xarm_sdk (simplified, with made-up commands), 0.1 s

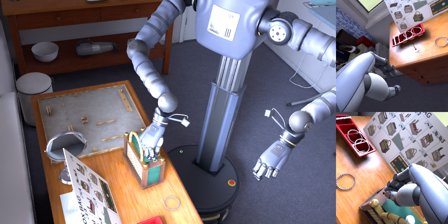R 573 44 166, -5 11 -99, 100 -5 -5, 0, tips 17 45 124, 24 53 125, 6 50 125, -10 43 56, -22 42 51. L 460 420 273, 0 0 -100, -98 17 -1, 21, tips 15 -29 125, 24 -65 125, 6 -65 125, -10 -40 66, -21 -39 59. Base. Camera 1312 550 1202, -63 -40 -67, -60 79 9
right.set_servo_cartesian([573.1, 43.7, 166.3, -177.0, -5.9, 86.8])
right.set_gripper_position(0)
right.move_thumb(17.3, 45.3, 123.8)
right.move_index(24.3, 53.4, 125.5)
right.move_middle(6.0, 50.3, 124.9)
right.move_ring(-10.0, 43.2, 56.3)
right.move_little(-21.9, 42.0, 51.0)
left.set_servo_cartesian([460.2, 419.9, 272.7, -179.7, -0.1, -100.1])
left.set_gripper_position(185)
left.move_thumb(15.2, -29.1, 124.8)
left.move_index(23.7, -65.1, 125.1)
left.move_middle(6.1, -64.9, 125.3)
left.move_ring(-9.6, -40.2, 65.7)
left.move_little(-21.2, -39.3, 59.3)
base.move(0.0, 0.0, 0.0)

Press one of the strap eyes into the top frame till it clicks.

right.set_servo_cartesian([573.5, 43.9, 165.7, -176.8, -6.3, 86.8])
right.move_thumb(16.3, 51.3, 121.8)
right.move_index(22.2, 47.6, 123.8)
right.move_middle(5.5, 47.0, 122.9)
right.move_ring(-10.1, 43.3, 56.0)
right.move_little(-21.8, 42.1, 50.5)
left.set_servo_cartesian([460.7, 420.0, 272.3, -179.7, -0.1, -100.1])
left.set_gripper_position(188)
left.move_thumb(15.1, -29.2, 124.8)
left.move_index(23.7, -64.9, 125.1)
left.move_ring(-9.7, -40.2, 65.3)
left.move_little(-21.0, -39.4, 59.3)
